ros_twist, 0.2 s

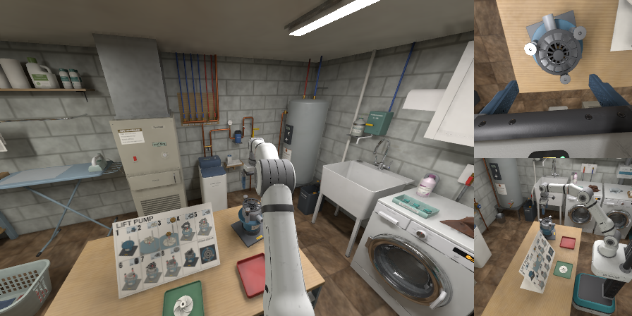R 684 -201 313, 1 1 -100, -4 100 1, 110. Base. Camera 12 121 780, 87 -29 -39, -32 -95 0

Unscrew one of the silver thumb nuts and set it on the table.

twist: {linear: {x: -0.070, y: 0.068, z: -0.083}, angular: {x: -0.01, y: 0.00, z: -0.07}}
gripper: {position: 0.070}
cmd_vel: {linear: {x: 0.000, y: 0.000}, angular: {z: 0.00}}
